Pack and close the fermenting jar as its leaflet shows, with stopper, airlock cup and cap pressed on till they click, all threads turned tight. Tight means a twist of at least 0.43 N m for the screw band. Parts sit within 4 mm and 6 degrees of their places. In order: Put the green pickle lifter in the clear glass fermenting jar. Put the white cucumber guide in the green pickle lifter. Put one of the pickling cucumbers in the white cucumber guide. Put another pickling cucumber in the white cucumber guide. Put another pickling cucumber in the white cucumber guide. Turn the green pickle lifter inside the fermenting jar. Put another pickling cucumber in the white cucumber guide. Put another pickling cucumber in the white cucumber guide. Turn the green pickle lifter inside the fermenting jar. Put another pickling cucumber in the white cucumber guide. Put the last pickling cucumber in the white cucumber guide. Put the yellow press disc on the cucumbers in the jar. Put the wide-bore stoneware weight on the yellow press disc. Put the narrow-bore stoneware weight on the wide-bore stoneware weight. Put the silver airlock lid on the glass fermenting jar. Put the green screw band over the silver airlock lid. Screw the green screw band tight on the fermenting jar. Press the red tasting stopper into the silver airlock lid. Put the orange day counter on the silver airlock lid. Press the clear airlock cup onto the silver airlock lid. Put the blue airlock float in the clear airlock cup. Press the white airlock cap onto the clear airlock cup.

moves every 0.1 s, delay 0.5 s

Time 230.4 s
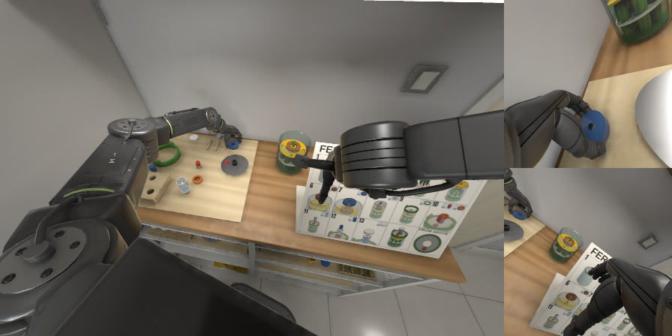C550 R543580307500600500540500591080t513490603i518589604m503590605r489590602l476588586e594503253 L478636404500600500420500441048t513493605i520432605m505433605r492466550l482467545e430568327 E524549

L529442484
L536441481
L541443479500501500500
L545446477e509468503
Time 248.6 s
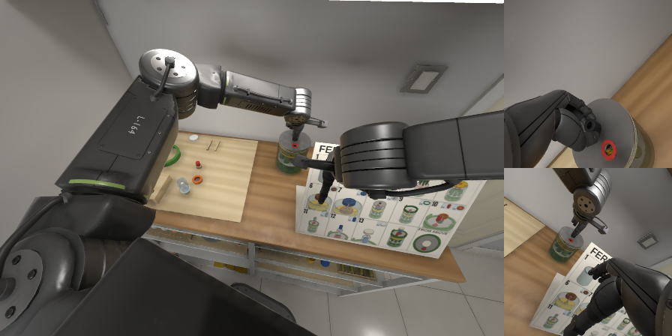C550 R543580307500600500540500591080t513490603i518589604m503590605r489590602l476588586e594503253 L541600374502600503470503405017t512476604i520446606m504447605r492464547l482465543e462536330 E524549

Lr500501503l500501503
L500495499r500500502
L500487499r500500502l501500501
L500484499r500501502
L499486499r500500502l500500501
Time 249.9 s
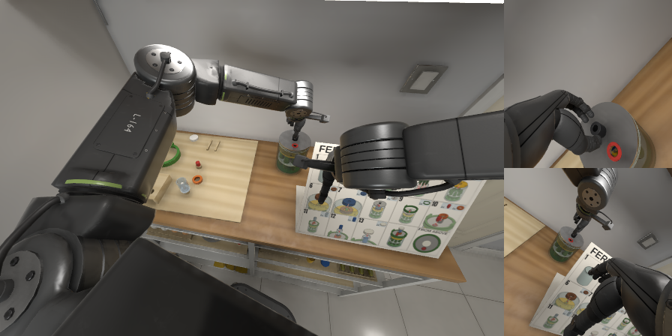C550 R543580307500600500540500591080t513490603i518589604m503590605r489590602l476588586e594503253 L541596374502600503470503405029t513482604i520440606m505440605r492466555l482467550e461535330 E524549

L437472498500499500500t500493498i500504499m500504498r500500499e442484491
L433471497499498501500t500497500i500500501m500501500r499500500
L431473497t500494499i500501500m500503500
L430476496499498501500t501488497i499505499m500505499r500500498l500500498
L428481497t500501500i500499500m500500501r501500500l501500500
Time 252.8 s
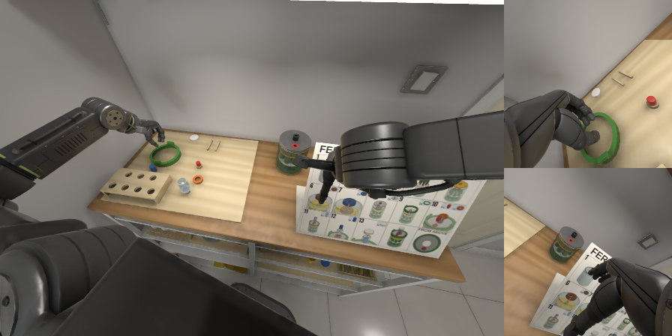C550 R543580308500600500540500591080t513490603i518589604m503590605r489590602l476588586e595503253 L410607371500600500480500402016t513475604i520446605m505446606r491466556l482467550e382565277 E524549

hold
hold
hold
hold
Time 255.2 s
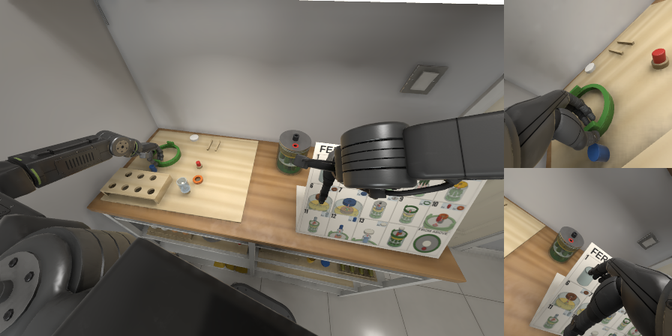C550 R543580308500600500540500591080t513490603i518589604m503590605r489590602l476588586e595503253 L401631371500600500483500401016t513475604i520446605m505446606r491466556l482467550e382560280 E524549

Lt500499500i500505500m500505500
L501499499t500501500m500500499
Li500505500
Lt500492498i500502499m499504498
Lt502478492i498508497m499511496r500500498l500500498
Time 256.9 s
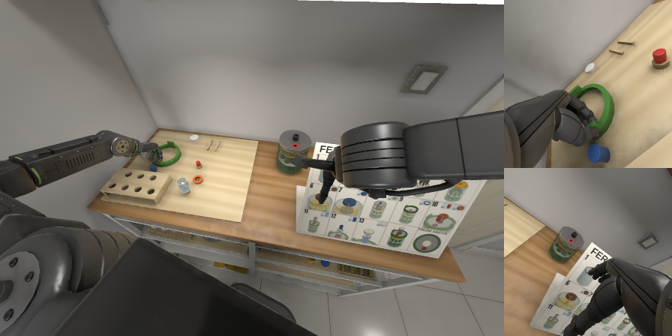C550 R543580308500600500540500591080t513490603i518589604m503590605r489590602l476588586e595503253 L401631371500600500483500401003t513470604i520455605m506454605r492467551l482467546e382560280 E524549

L500486498m497518489r500499499l500499499
L501472499
L505455498500501500500
L512445498500503500500
L528444497500506500500t506466481r500499499
L543447497500510500500
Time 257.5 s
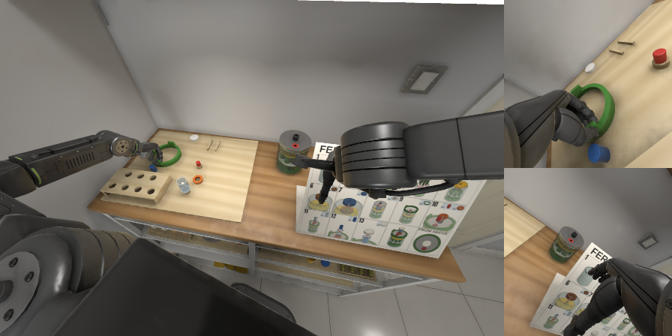C550 R543580308500600500540500591080t513490603i518589604m503590605r489590602l476588586e595503253 L401631371500600500483500401003t513470604i521455605m506454605r492466549l482466543e382560280 E524549

L555452497500512500500
L561455497500514500500
L564457497500514500500
L565459496500515500500
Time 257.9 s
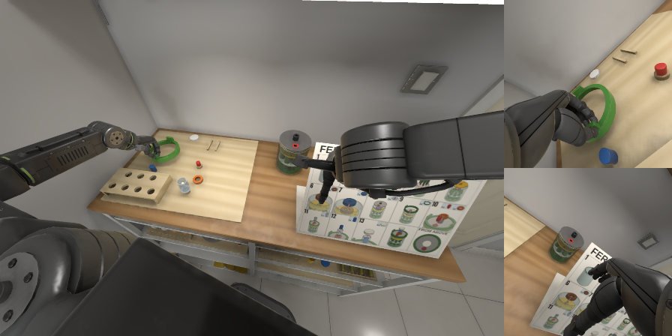C550 R543580307500600500540500591080t513490603i518589604m503590605r489590602l476588586e595503253 L402620371500600500482500402003t513470604i521455605m506454605r492465548l481465543e382560277 E524549

L567463496500515500500
L569466496500515500500
L571470496500516499500
L572474496500516499500
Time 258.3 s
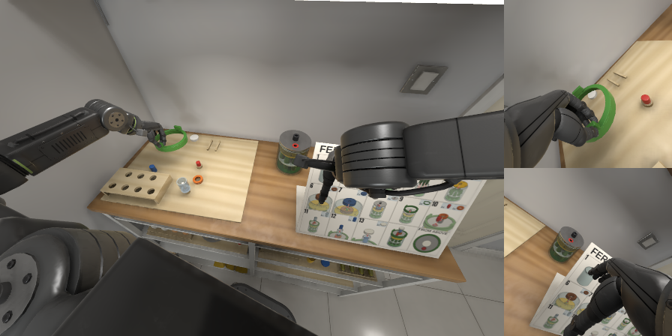C550 R543580308500600500540500591080t513490603i518589604m503590605r489590602l476588586e595503253 L419604371500600500470500405003t513470604i521455605m506454605r492464547l481465543e382558281 E524549

L573478495500517499500
L574481495500517500500e528481540
L575484495500517500500e531478540
L575486496500516500500e535477540
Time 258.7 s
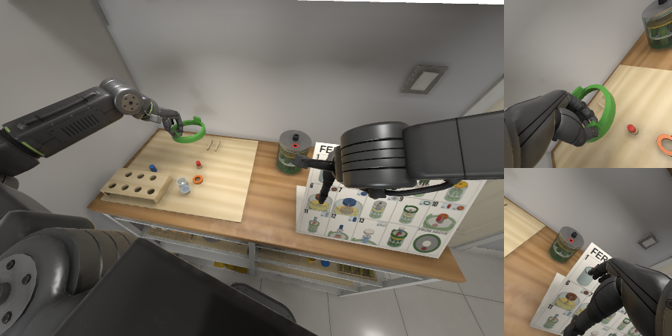C550 R543580308500600500540500591080t513490603i518589604m503590605r489590602l476588586e595503253 L436594371499600500457500410003t513470604i521455605m506454605r492464547l481465543e385555287 E524549

L575487496500516499500e539478539
L575489496500516499500e543479538
L575490495500517499500
L576492495501517499500
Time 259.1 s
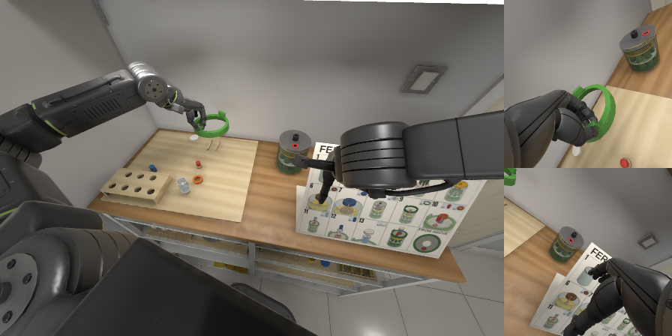C550 R543580307500600500540500591080t513490603i518589604m503590605r489590602l476588586e594503253 L458586370499600500442500419003t513470604i521455605m506454605r492464547l481465543e391550299 E524549

L576495495501517499500
L577497496501517499500t506466481m497519488
L577498496501517499500e561492528
L574500496500516499500
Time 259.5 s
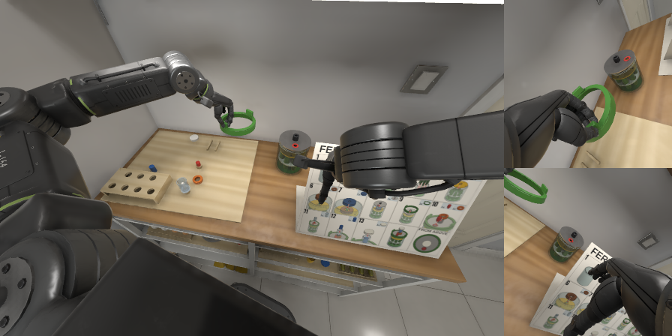C550 R543580307500600500540500591080t513490603i518589604m503590605r489590602l476588586e594503253 L484582369499600499427499431003t513470604i521455605m506454605r492464547l481465543e406541314 E524549

L563509496500514499500
L549519497501511499500
L530527497
L515528498501503499500
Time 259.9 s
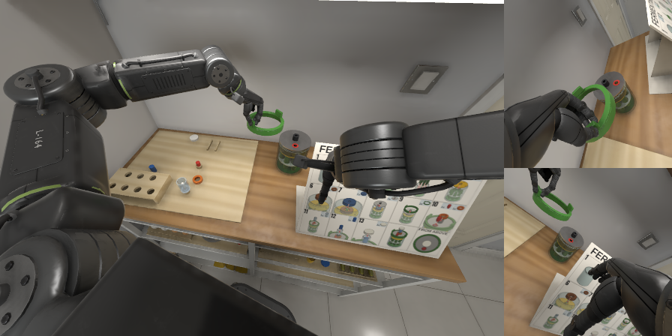C550 R543580307500600500540500591080t513490603i518589604m503590605r489590602l476588586e594503253 L507581368499600500416499446003t513470604i521455605m506455605r492464547l481465543e423538324 E524549

L505522499
hold
hold
hold
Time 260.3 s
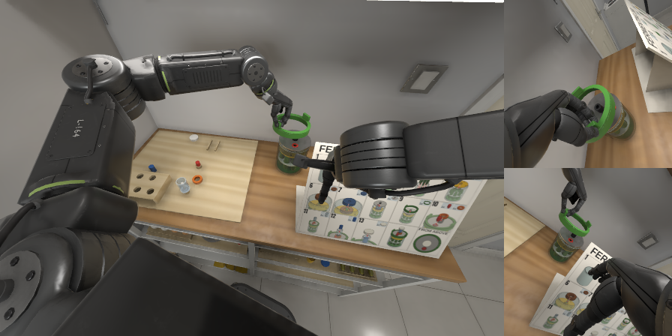C550 R543580307500600500540500591080t513490603i518589604m503590605r489590602l476588586e594503253 L526584367499600500409499459003t514470604i521455605m506455605r492464547l481465543e437539329 E524549

hold
hold
hold
hold
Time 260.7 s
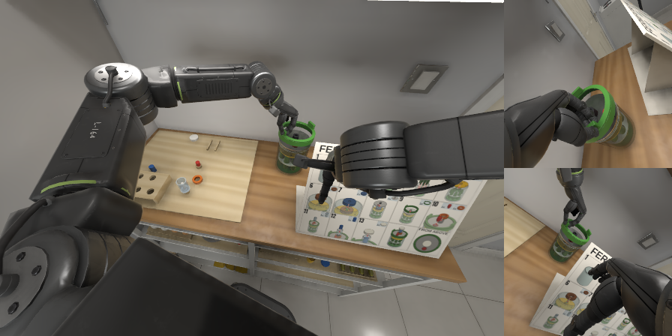C550 R543580307500600500540500591080t513490603i518589604m503590605r489590602l476588586e594503253 L528590367500600500408500460003t514470604i521455605m506455605r492464547l481465543e438541330 E524549

L499499498
hold
hold
L499499499
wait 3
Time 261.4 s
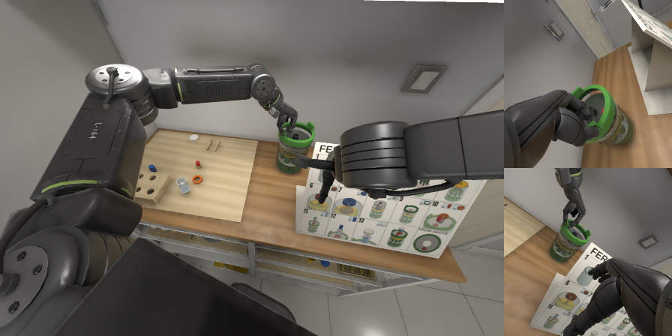C550 R543580307500600500540500591080t513490603i518589604m503590605r489590602l476588586e594503253 L528590367500600500408500460003t514470604i521455605m506455605r492464547l481465543e438541330 E524549

L503500499500500503500
L506500500501500505500
L508500501501501507500m497519487
L508500501501501507500
L507503500501501506500
L504506500
L501508499
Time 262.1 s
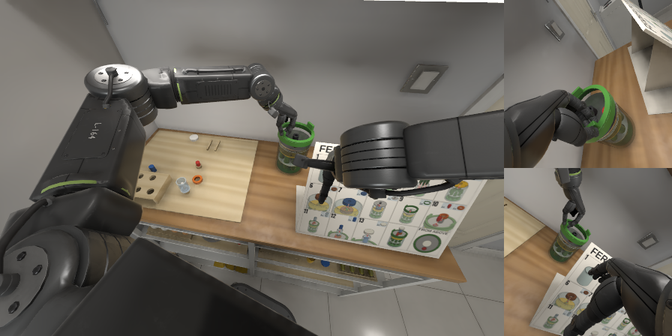C550 R543580307500600500540500591080t513490603i518589604m503590605r489590602l476588586e594503253 L528590368499600500408499460003t514470604i521455605m506455605r492464547l481465543e438541330 E524549

L499507499e504500501
L498505498
L497502497
L496503497501500498500
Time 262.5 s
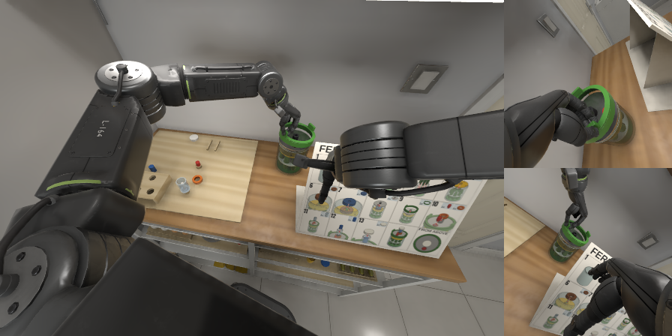C550 R543580307500600500540500591080t513490603i518589604m503590605r489590602l476588586e594503253 L530591368492600501408493461003t514470604i521455605m506455605r492464547l481465543e444540331 E524549

L495504496502500496500
L495506497503499493500
L495507497503499492500
L496507497503500492500
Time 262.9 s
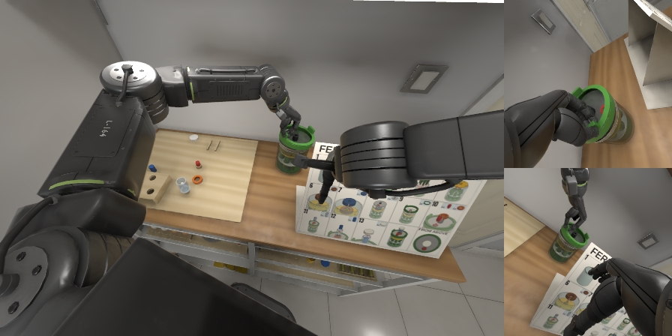C550 R543580307500600500540500591080t513490603i518589604m503590605r489590602l476588586e594503253 L530594368491600501408492461003t514470604i521455605m506455605r492464547l481465543e444540331 E524549

L497507497503500493500
L498505497502500495500
hold
hold
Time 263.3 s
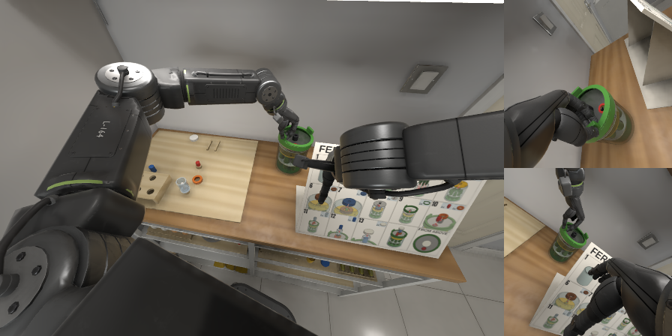C550 R543580307500600500540500591080t513490603i518589604m503590605r489590602l476588586e594503253 L529595368495600503408497461003t514470604i521455605m506455605r492464547l481465543e440542330 E524549

hold
hold
hold
hold
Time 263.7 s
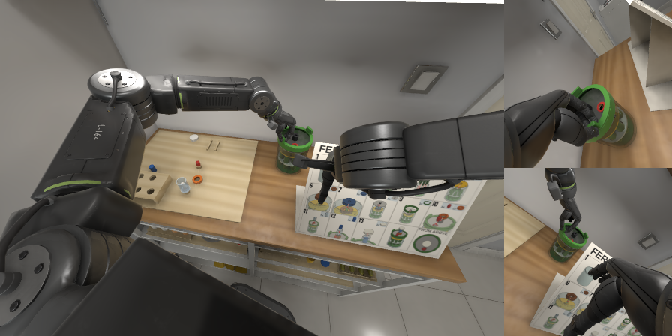C550 R543580307500600500540500591080t513490603i518589604m503590605r489590602l476588586e594503253 L528597367502600506408504460003t514470604i521455605m506455605r492464547l481465543e437544330 E524549

Lt503480492i497509496m498511494
Lt500498500i500501500m500501500
Lt500501500i500499500m501499500
Lt501501500i500498500m503498500
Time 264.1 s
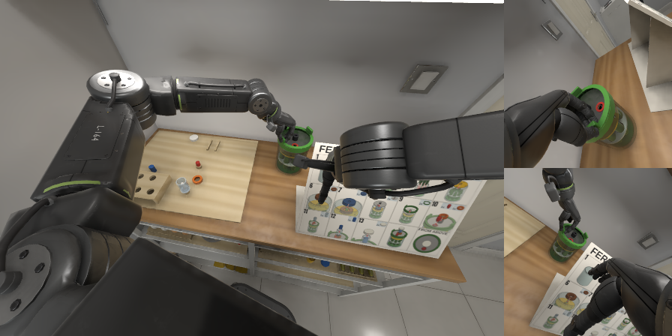C550 R543580307500600500540500591080t513490603i518589604m503590605r489590602l476588586e594503253 L528598367502600506408505460003t514470604i521455605m506455605r492464547l481465543e436544330 E524549

Lt500501499i500498499m501498499
Lt500502499i500498499m501498499
Lt499507500i500492500m500492500r500501502l500500501
Lt499506500i499491500m500492500r500502505l501502504
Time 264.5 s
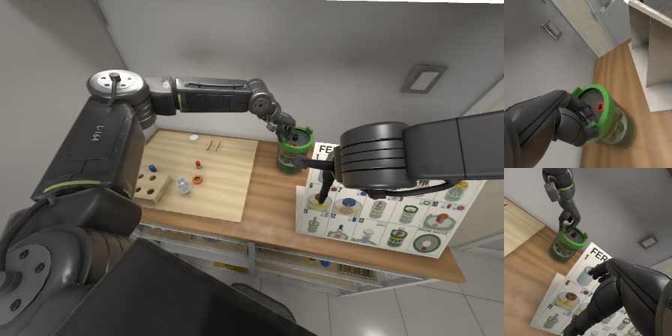C550 R543580307500600500540500591080t513490603i518589604m503590605r489590602l476588586e594503253 L528598367503600506408505460004t513471605i521454605m502454605r492464547l481465543e436544330 E524549

Lt499504500i499493500r500500504l500501503
Li499498500r500501502l501502505
L500496499r500500502
L500490499l500501503
